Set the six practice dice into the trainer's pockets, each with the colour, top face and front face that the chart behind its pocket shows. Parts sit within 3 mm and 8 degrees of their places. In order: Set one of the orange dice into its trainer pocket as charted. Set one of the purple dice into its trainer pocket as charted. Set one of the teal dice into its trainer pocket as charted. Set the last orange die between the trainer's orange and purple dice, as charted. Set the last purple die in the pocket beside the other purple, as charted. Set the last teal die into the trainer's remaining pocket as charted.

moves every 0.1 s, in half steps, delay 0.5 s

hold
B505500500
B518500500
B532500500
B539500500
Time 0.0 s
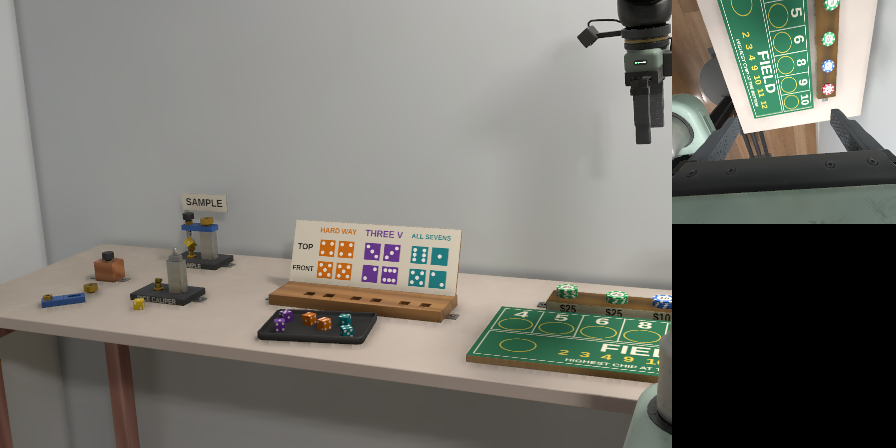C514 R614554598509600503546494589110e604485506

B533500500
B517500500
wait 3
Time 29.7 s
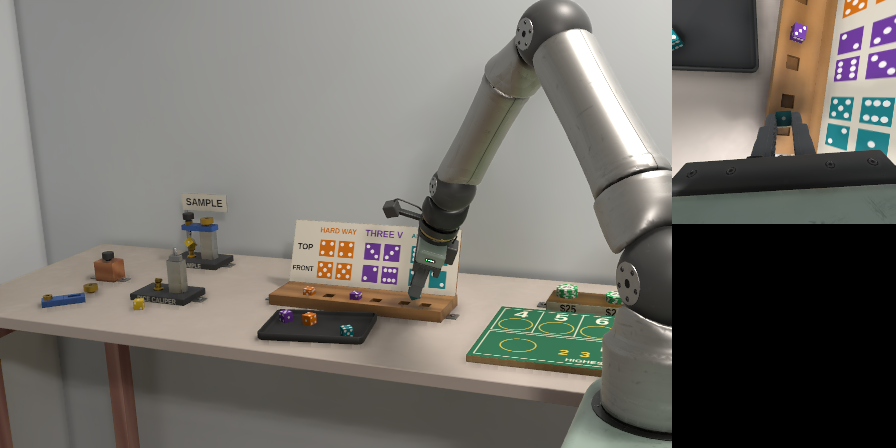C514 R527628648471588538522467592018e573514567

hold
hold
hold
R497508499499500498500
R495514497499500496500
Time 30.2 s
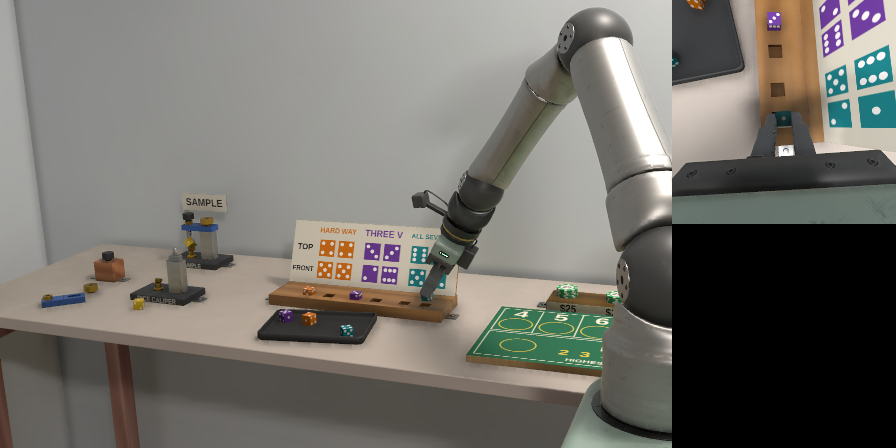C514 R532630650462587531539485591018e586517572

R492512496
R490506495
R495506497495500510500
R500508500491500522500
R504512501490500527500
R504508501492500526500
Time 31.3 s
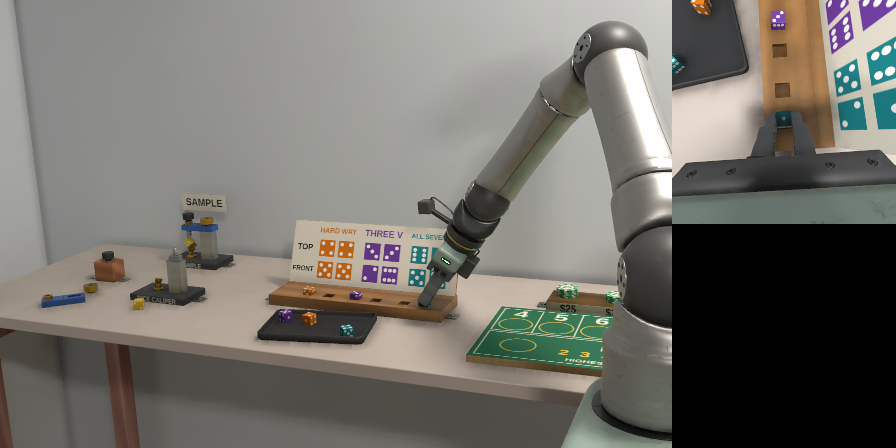C514 R531634649452584526541495591018e594523577

hold
R500500500500500500511
hold
hold
hold
hold
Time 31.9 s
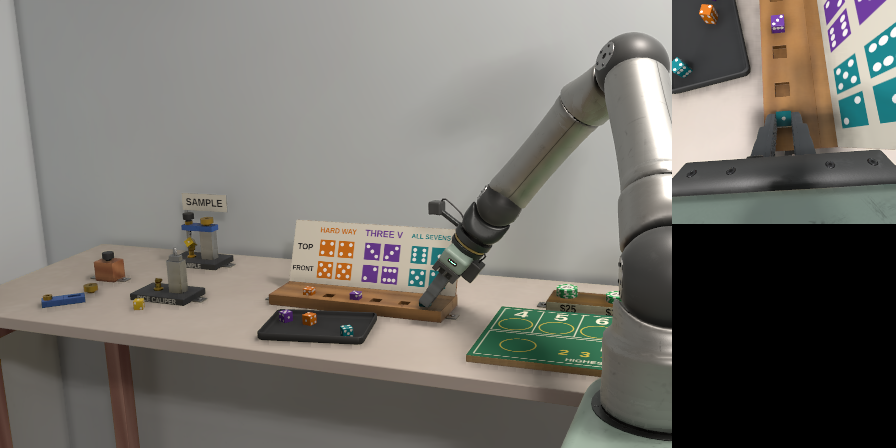C514 R531634649446581524541500591018e601527578

hold
R500484500
R496470499
R469474496501504502500
R439486493502508506500
R415494491504510505500
R405498487504512507500
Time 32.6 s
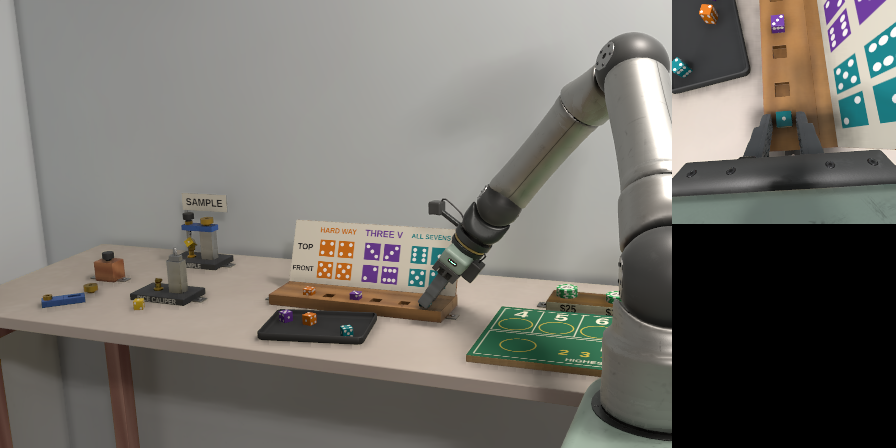C514 R532634649446581524541500591029e601527578

R399500487504512507500
R399502487504512507500
R396502486504512507500
R401502489504512507500
R414504489504510507500
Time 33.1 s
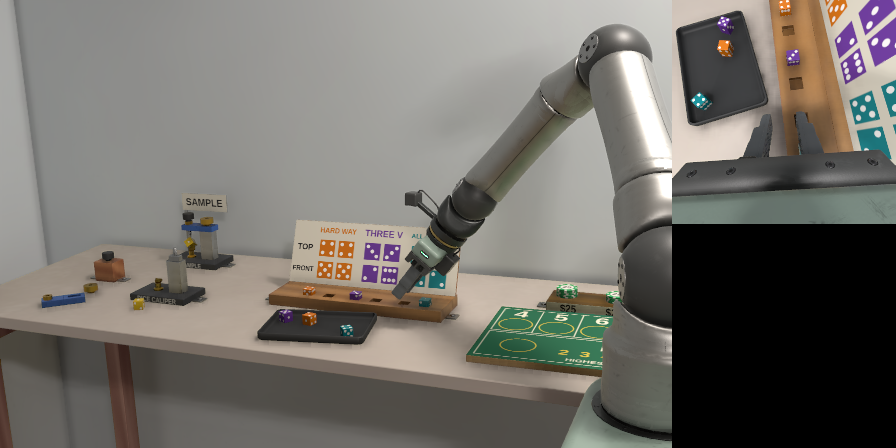C514 R517629647445578529546500589029e594524577

R427508489504508507500
R448512494504506505500
R465512497501504504500
R485508499
hold
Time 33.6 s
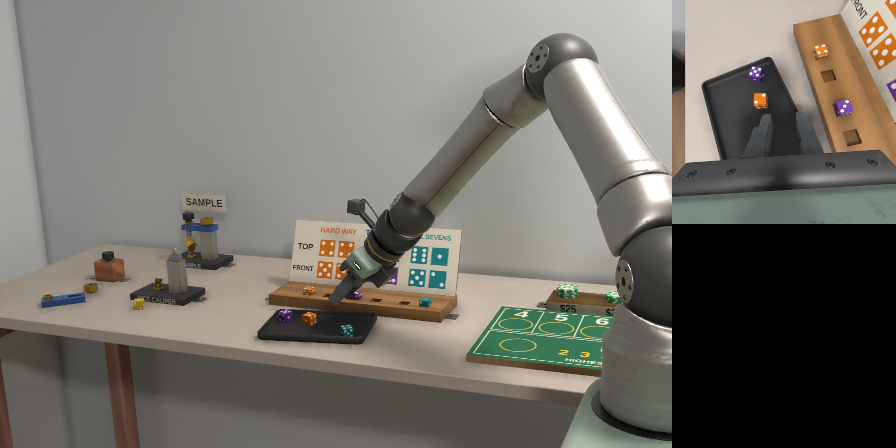C514 R489629644444573538556500583029e576526578

R500498500
hold
R500502500
R500508500
R500516500
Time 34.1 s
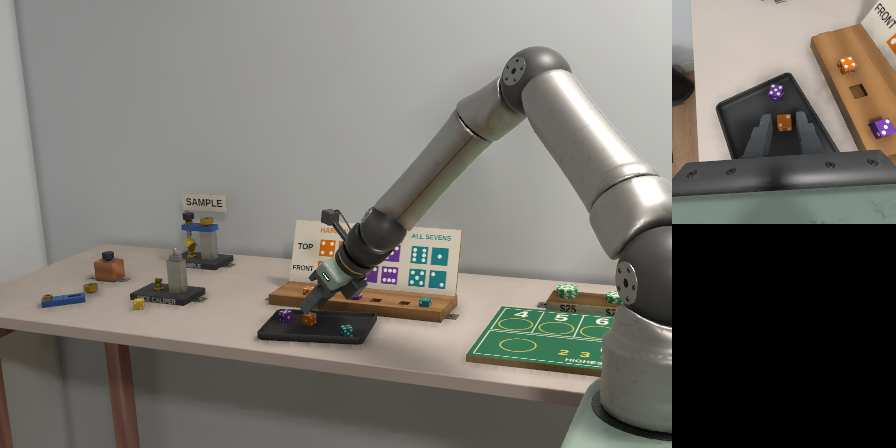C514 R479632642443571542559501581029e567530578

R500520500
R500522500
R500516500
R500510500
hold
hold
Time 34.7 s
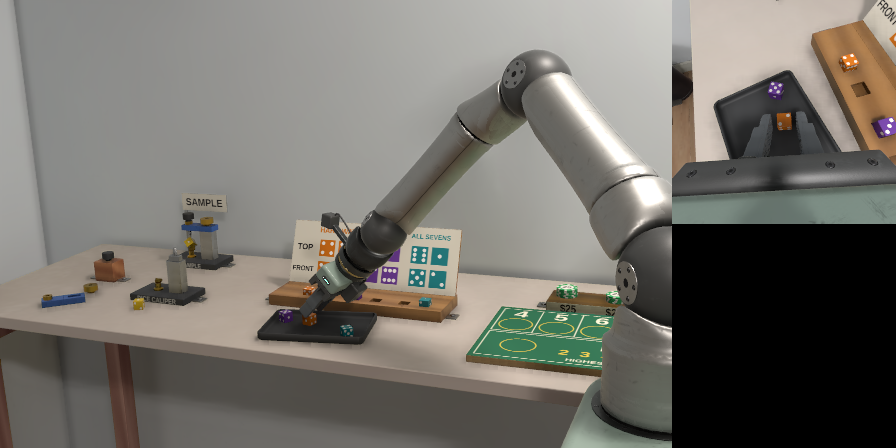C514 R479634642443571541559500581029e567531579

R499500498500500500472
hold
R500500500
hold
hold
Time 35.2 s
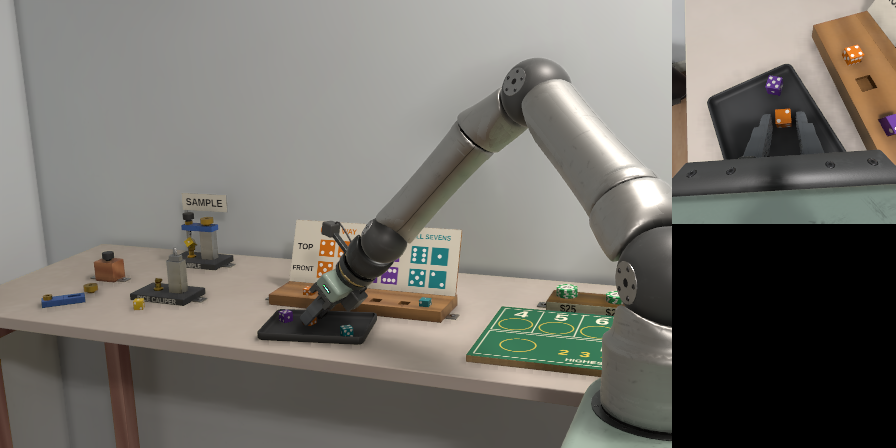C514 R479637642443571542559500581029e568534581

hold
R500498500492506503500
R500494500482512508500
R500490500471520514500
R501488502461526517500
R498486501454532520500
R500488500448538520500e464486480
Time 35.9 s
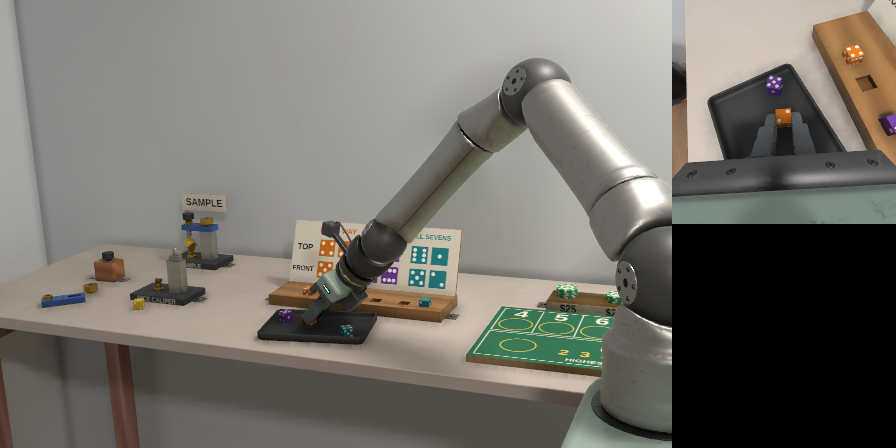C514 R479637642443571541560501580018e568534581

R500488500445538518500
R498488501444538516500
R501492502444540515500
R501496502443540513500
R501498502442540511500
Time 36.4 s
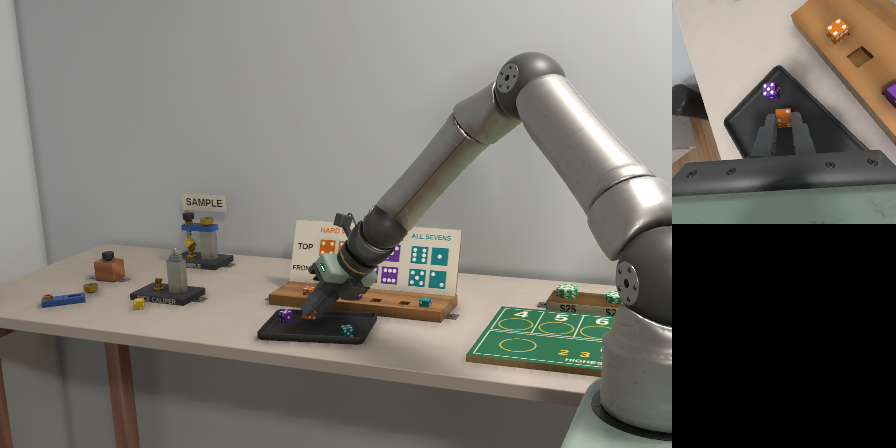C514 R479634642441575530574536557018e565532579

R500500500442540509500
R500502500443540506500
R498500501442540504500
R500500500441540501500
R501502502441540501500
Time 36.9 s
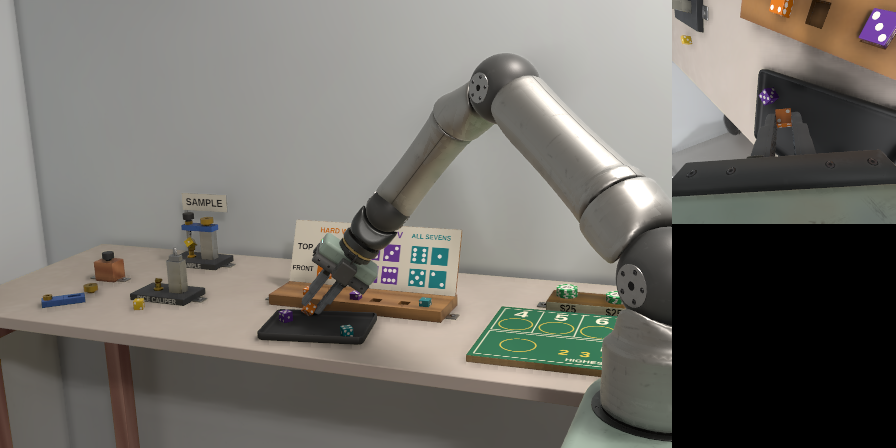C514 R479632643438577511578563499018e555532575

R500504500442538498500
R501504502442538496500
R498506501448534494500
R500508500456528494500
R500508500467520496500
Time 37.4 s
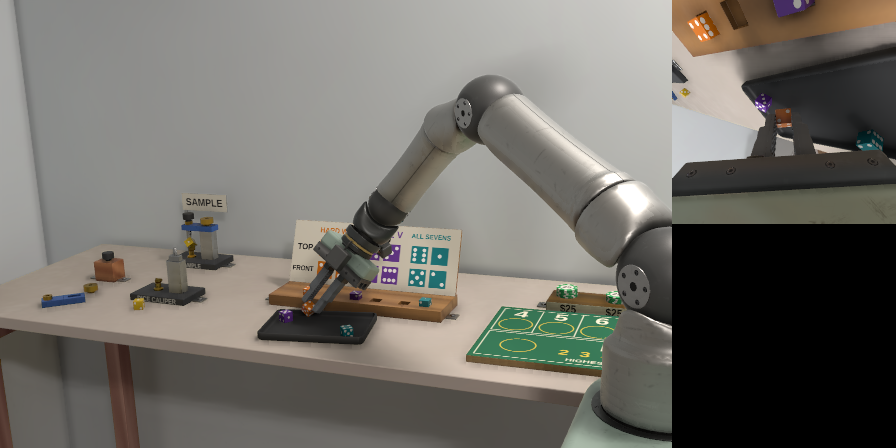C514 R479632643436576492563547439018e550539577

R501506502478514497500
R501504502489508497500
hold
hold
R499508498
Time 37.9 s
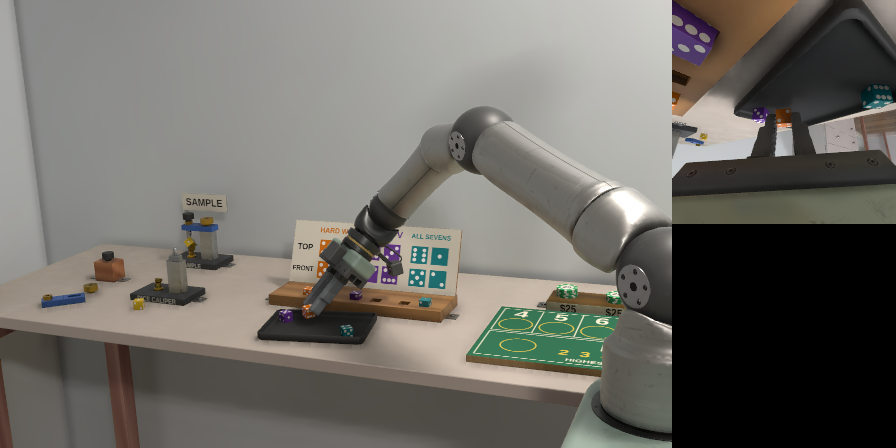C514 R479634643434572477540507409018e549550581

R499516498
R500514500
R500508500500500500511
hold
hold
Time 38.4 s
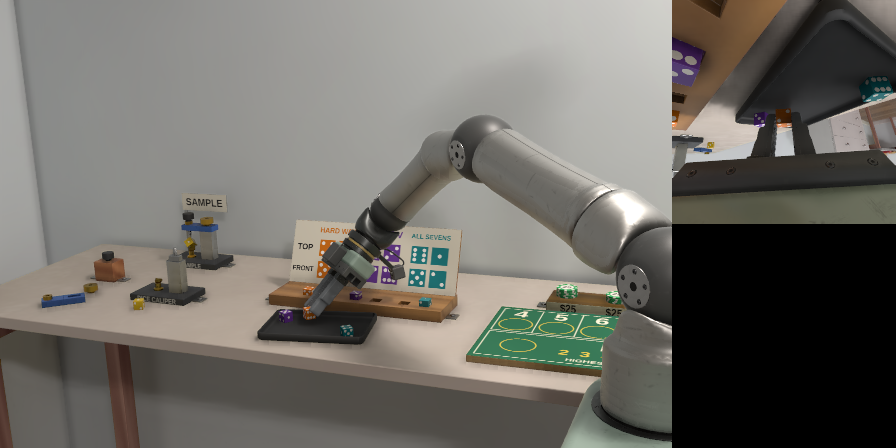C514 R479634643434571475536500407018e549554582

hold
hold
hold
hold
hold
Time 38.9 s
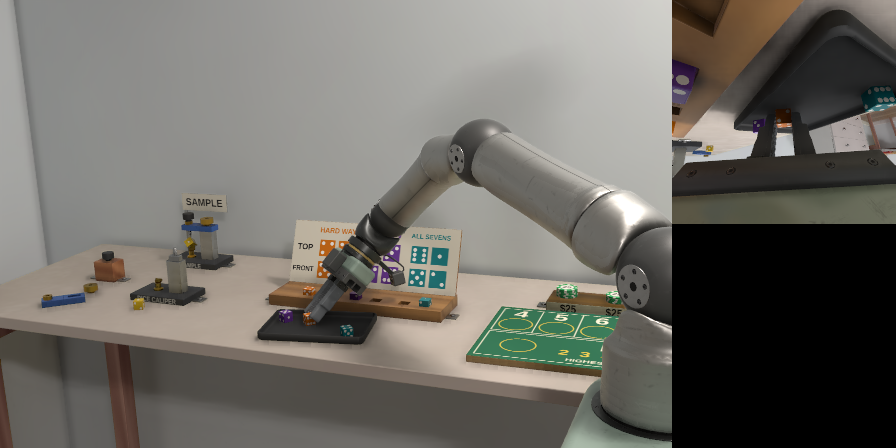C514 R479637643434571475536500407018e549555583

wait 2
R500484500
R500468500504498501500
R500470500522488497500
R498482501540478495500
R498490501554468490500
R501492502563462487500
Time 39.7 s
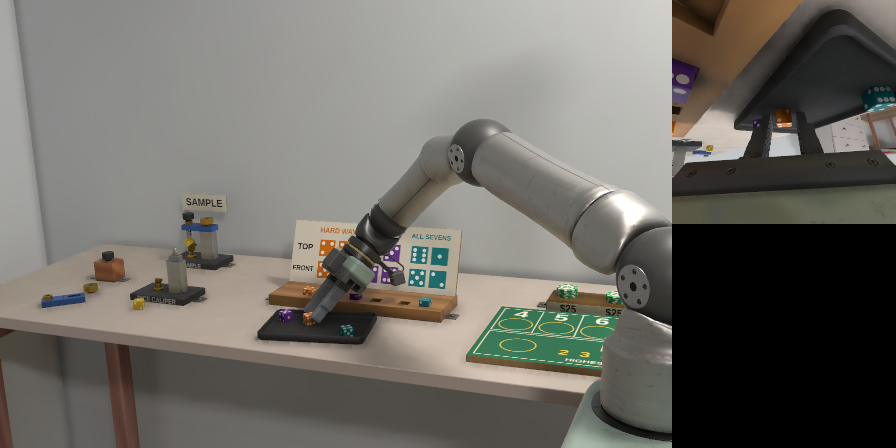C514 R479637643434571475536500407029e549555583

R498494501564458483500
R498494501561458480500
R499498503558456477500
R501498502557456475500
R498500501556454471500
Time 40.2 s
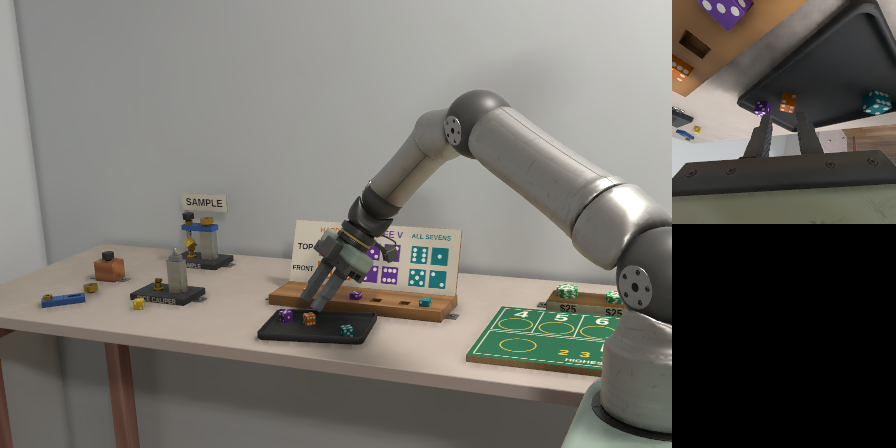C514 R479631643441580488553527420029e547544578

R498500501552454468500
R498502501551456464500
R500504500548456461500
R498506501540460463500
R499508503534468468500
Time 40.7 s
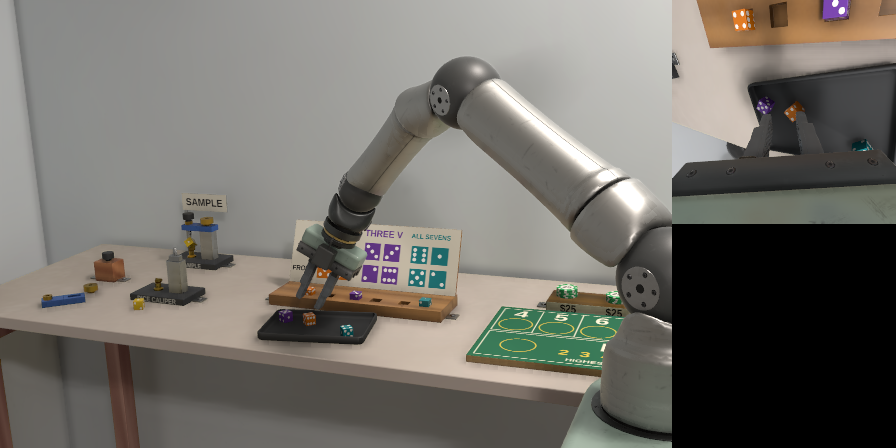C514 R478630643458589516585545472029e541532567

R500508500525478475500
R497506499517484482500
hold
R503502501501498497500
hold
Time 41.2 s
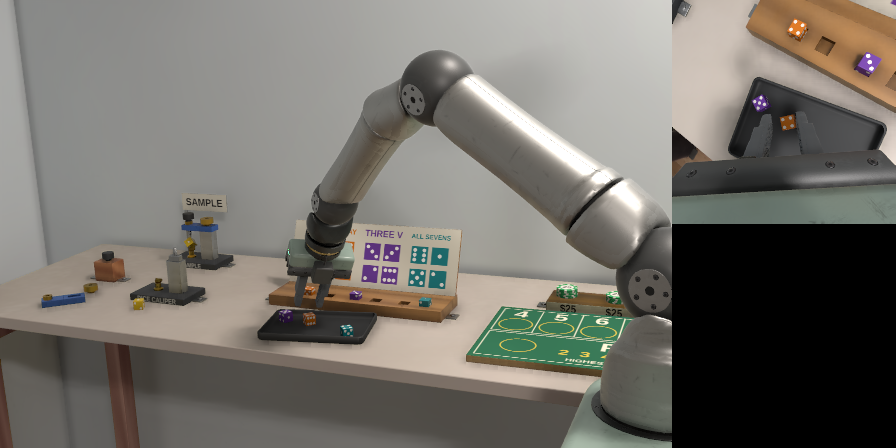C514 R478631644476587542596514525029e530528555

hold
R499508498
R499516498
R499520498
R500518500
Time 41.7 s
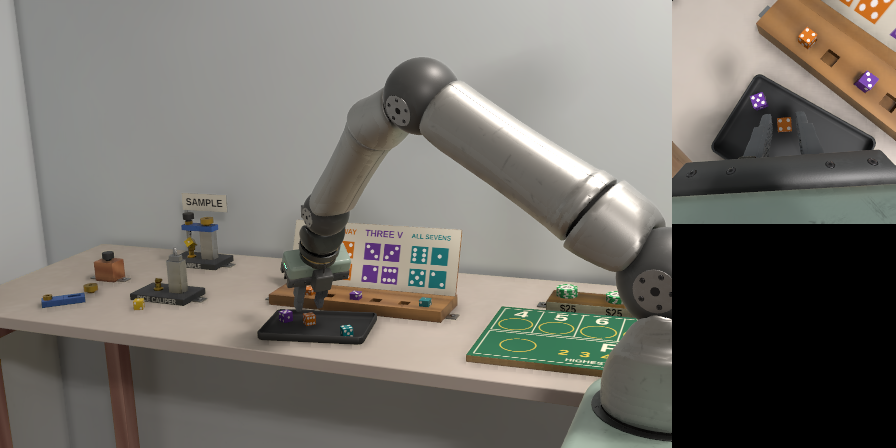C514 R478632644481585549593500536029e524530550

R500514500
R500508500
R500504500
hold
R500500500500500500472
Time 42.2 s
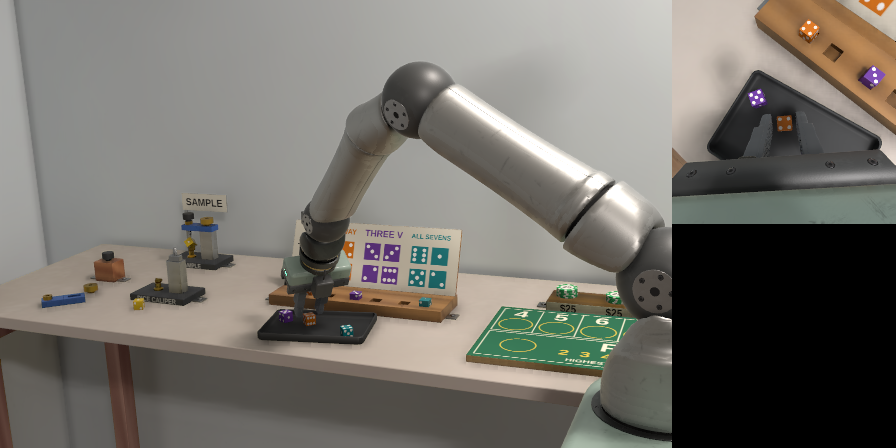C514 R478635643481585549593500536029e523531550

hold
hold
hold
hold
hold
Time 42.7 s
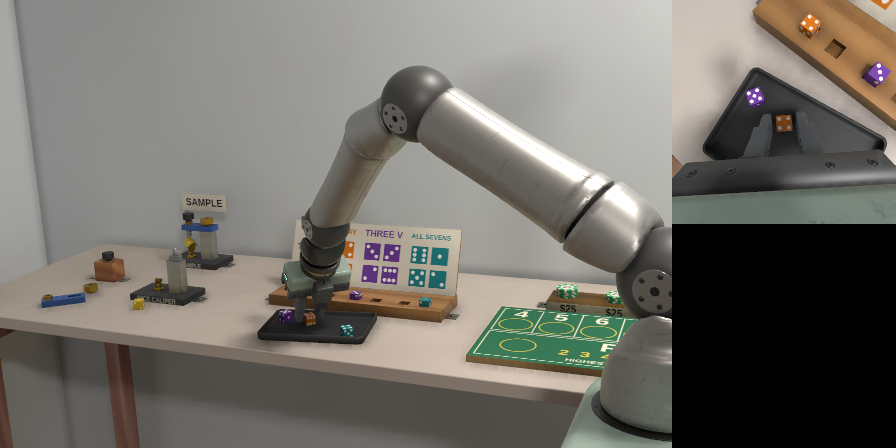C514 R478637643481585549593500536024e523533551

R501488502
R502476506499496498500
R507470521499482492500
R513472540498468488500
R518474553497456486500
R520478561497450484500
R521488563497448484500
R520498561499446485500
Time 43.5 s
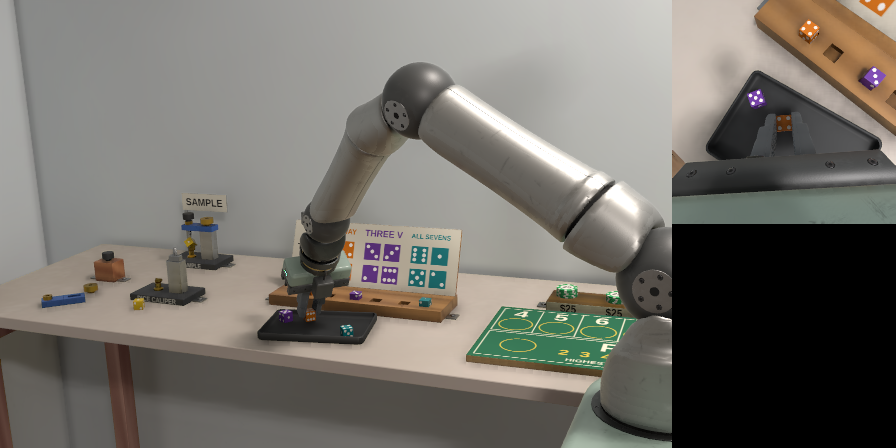C514 R478634644481585549593500537018e524531551

R520504554501450489500
R516508547500460494500
R511510534501470496500
R508510523501480496500
R504506511501490497500
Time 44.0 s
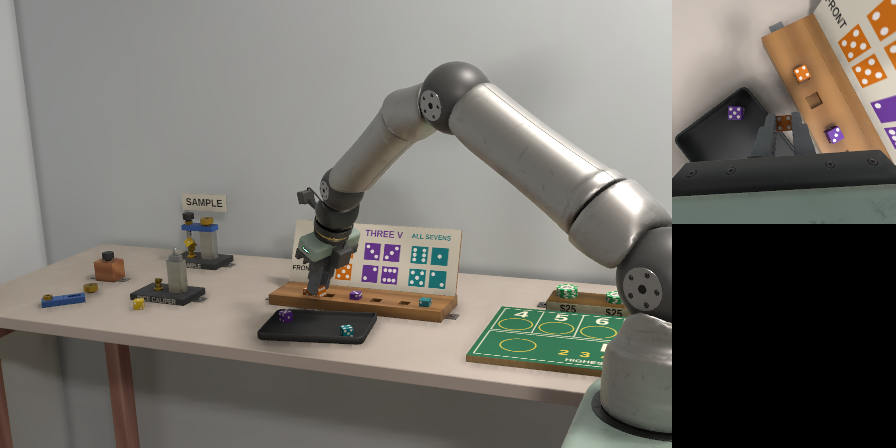C514 R483628658476589538570489571018e538534567

hold
hold
hold
R496506499
R492512496
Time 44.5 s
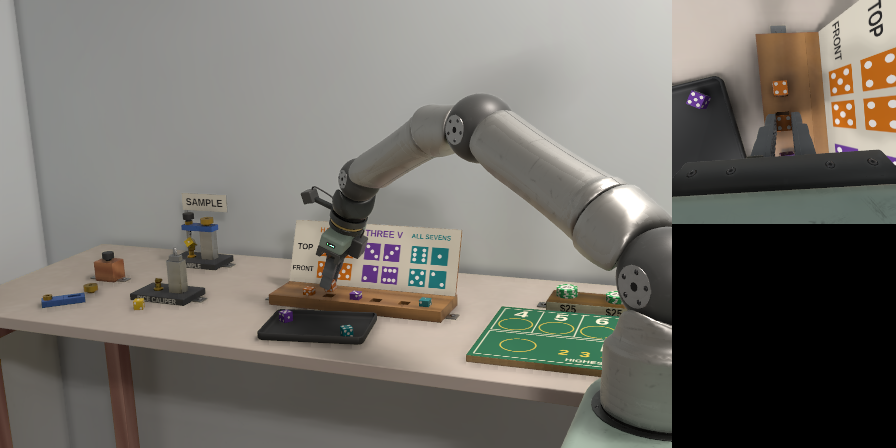C514 R487630669470591529540485590018e547546579

R490512495
R492508496499500503500
R495508497496500512500
R499508498491500522500
R502510499490500527500
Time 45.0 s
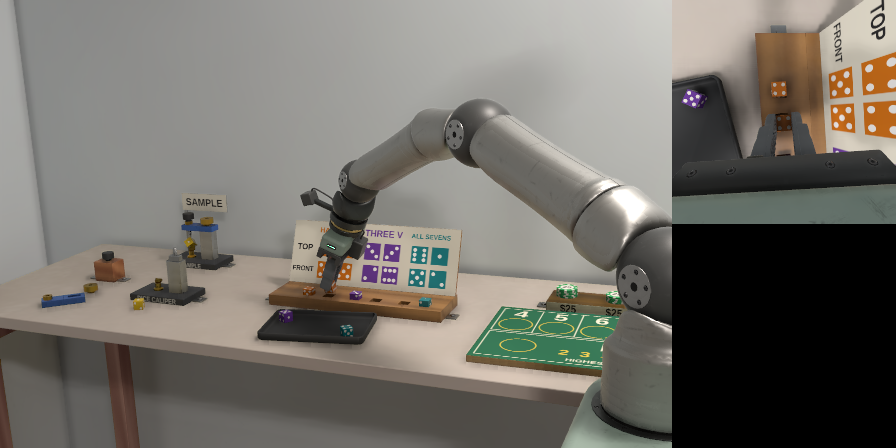C514 R486631670470591528539485591018e547548579

R504508501489500525500
R503504501492500515500
hold
R500500500
hold
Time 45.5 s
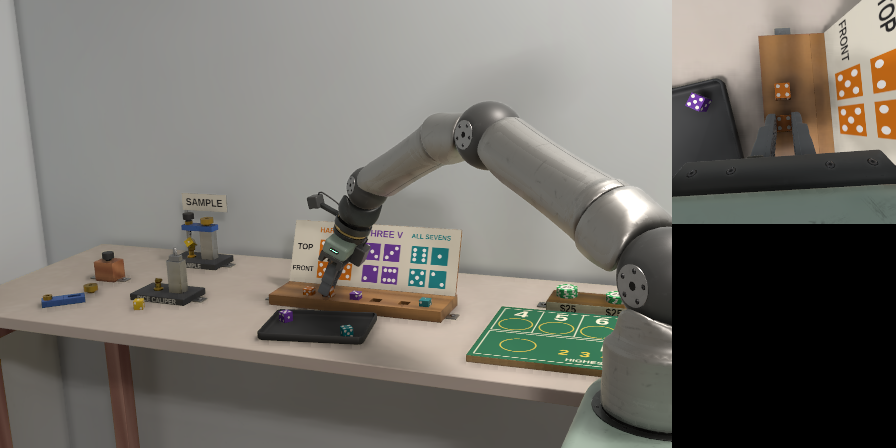C514 R485634669460588525541493591018e551549582

hold
hold
R500500500500500500511
hold
hold
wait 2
